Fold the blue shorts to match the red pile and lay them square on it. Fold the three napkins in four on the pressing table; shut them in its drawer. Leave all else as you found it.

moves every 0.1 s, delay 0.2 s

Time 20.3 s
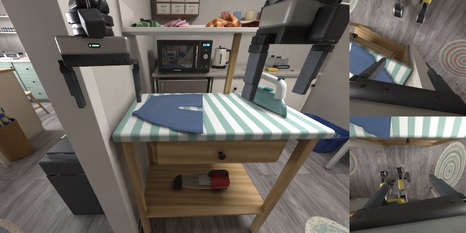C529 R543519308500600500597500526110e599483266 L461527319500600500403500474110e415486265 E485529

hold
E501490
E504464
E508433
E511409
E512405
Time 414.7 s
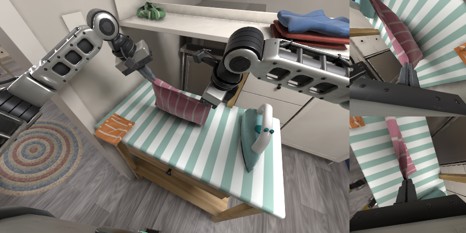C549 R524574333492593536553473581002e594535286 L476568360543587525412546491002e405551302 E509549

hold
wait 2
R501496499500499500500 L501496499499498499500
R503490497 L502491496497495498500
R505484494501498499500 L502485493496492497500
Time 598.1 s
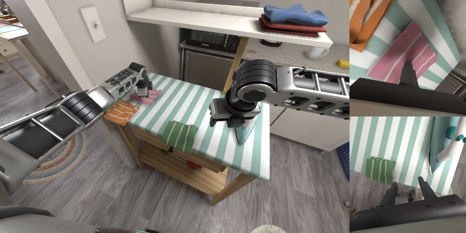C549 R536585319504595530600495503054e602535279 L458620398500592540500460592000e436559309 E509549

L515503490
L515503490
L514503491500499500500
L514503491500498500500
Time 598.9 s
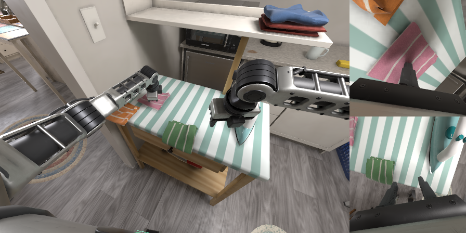C549 R536585319504595530600495503054e602535279 L470620391498592540496460592000e436564306 E509549

L515503490
L513503490500499500500
L512503492500499500500
L510503493499499500500
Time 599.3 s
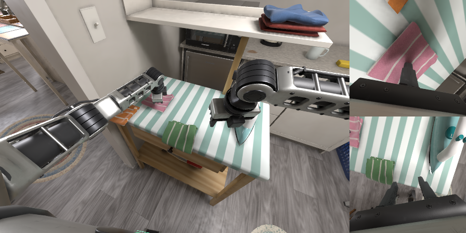C549 R536585319504595530600495503054e602535279 L476620387497592540494460592000e437566305 E509549

L507503495
L504503497
hold
hold
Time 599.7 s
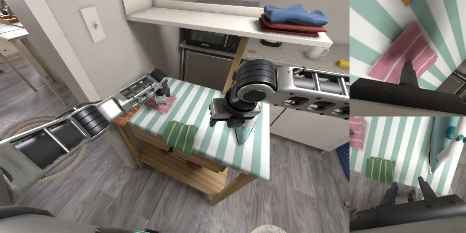C549 R536585319504595530600495503054e602535279 L479620385497592540493460592000e439567305 E509549

hold
L502503496
L503503493499499500500
L503503490499498500500
L502503487
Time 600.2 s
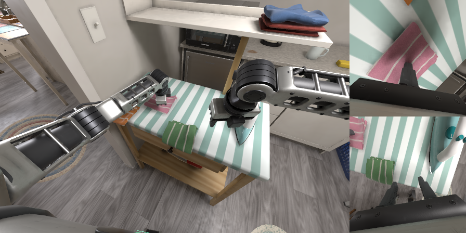C549 R536585319504595530600495503054e602535279 L480620384497592539493460592000e438567305 E509549

L499503485500499500500
L496503484
L494503484
L493503485
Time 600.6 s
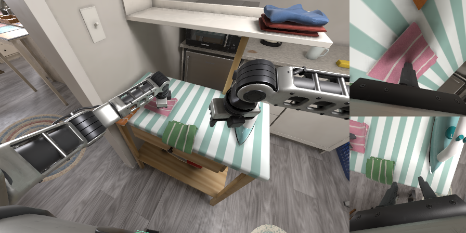C549 R536585319504595530600495503054e602535279 L480620378496592540491460591000e436570303 E509549

L492503485
L491503484499499500500
L491503484
L492503484
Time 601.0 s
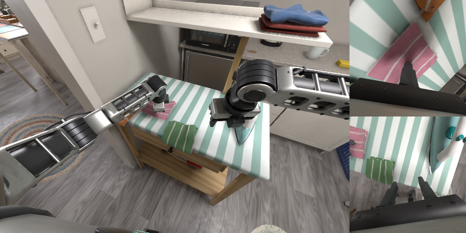C549 R536585319504595530600495503054e602535279 L477620372496592540491460591000e430573299 E509549

L492503484
L492503484
L492503484
L492502485
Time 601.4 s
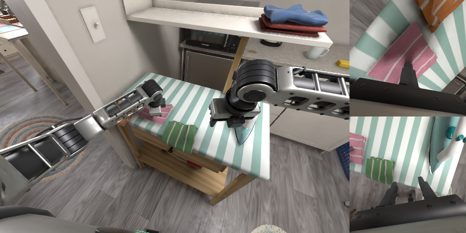C549 R536585319504595530600495503054e602535279 L474620365496592540490460591000e423575296 E509549

L492503485
L492503484
L493502484
L493502484
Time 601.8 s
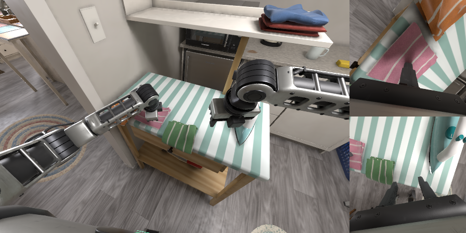C549 R536585319504595530600495503054e602535279 L471620359496592540490460591000e418577292 E509549

L493503485
L493502487
L494502490
L496502493
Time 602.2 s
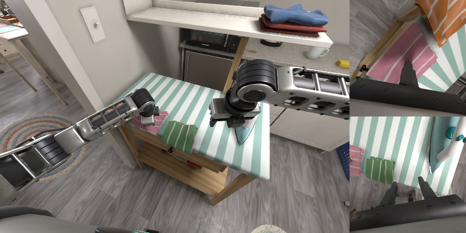C549 R536585319504595530600495503054e602535279 L468620353496592540490460591000e413577289 E509549

L498502496
hold
hold
L500502499
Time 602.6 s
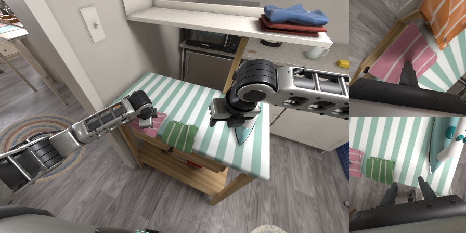C549 R536585319504595530600495503054e602535279 L467620350496592540490460591000e411578287 E509549

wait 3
L500498498
L500493498499500500510
L500485498500500500506
L500480498501500501506
L499478497504501501500
L499477497507503501514
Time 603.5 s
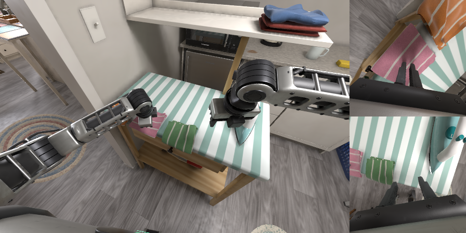C549 R536585319504595530600495503054e602535279 L467616349496592539490461591003e410577287 E509549

L499478496508503501500
L499481496508503500505
L500487497506502500500
L500491498504501500500
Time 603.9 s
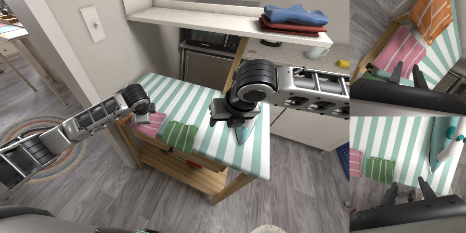C549 R536585319504595530600495503054e602535279 L466606348496588547493453588028e407575287 E509549

L500495499
hold
hold
B499500499
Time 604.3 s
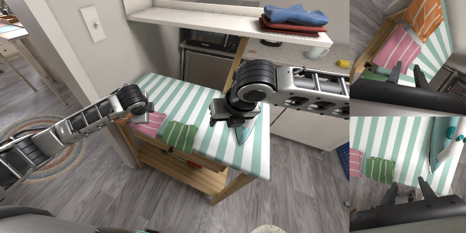C549 R536585319504595530600495503054e602535279 L466602347497585553495447584033e405574287 E509549

B492500492
B478500480
B463501466
R501498497 L501498497 B452502456
R501499498 B445503449
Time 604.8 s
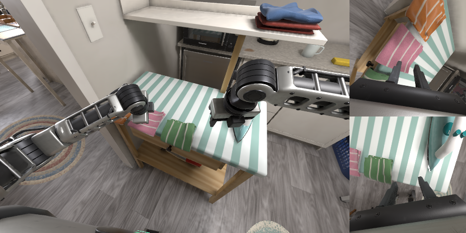C549 R536585318504595530600495503054e602535278 L466602346497585553495447585033e405574286 E509549

B443503447
L500500500 B446502449
B453502456
B465502466
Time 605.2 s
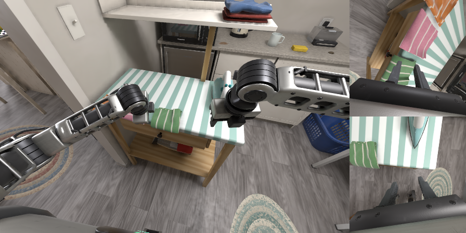C549 R536585319504595530600495503054e602535279 L466602347497585553495447585033e405574287 E509549

B479501480
R499501502
R499501502 L499501502
L499501501
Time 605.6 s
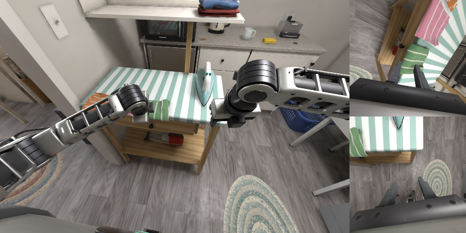C548 R536585319504595531600495503054e602535280 L466602347497584553495447584033e406574287 E509549

hold
hold
hold
hold
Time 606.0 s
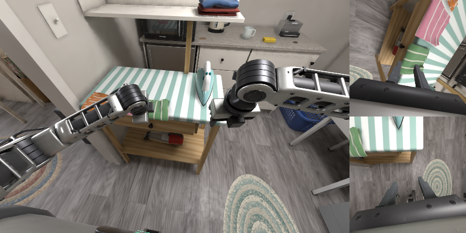C549 R536585319504595530600495503054e602535279 L466602347497585553495447585033e405574287 E509549

L499502499501502502500
L498504497502504504503
L497506495503507507500
L496508494504510509500
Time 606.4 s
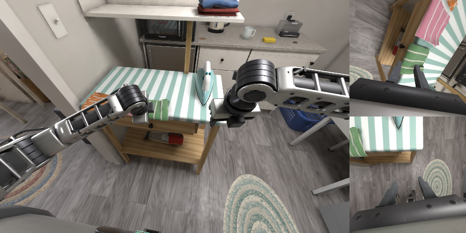C549 R536585319504595530600495503054e602535279 L466602347497584554497446584033e405574286 E509549

L495509495505511510500
L495510495505511511505
L496511495505512512500
L496511496505512512500
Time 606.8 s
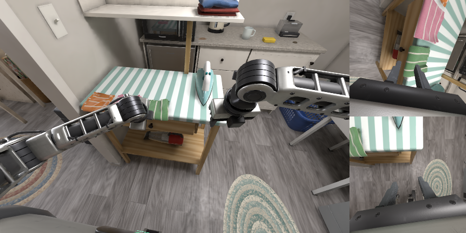C549 R536585319504595530600495503054e602535279 L464606344494580559515442580036e402573284 E509549

L496511497505512511500
L496512497505512511504
L496512498505511511500
L497512498505511512500
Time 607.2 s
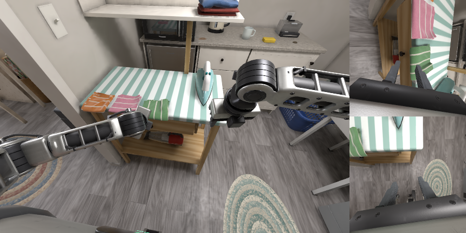C549 R536585319504595530600495503054e602535279 L462611343491574567540441570041e399572282 E509549

L498512499505512512500
L498512500505512511504
L498512500505512511500
L499512500505512512500
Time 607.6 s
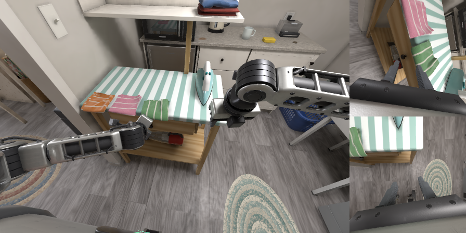C549 R536585319504595530600495503054e602535279 L461616342491567574561445557045e397572281 E509549

L500513500505512512500
L500513501505512511504
L499513503505511511500
L500514504505511511500
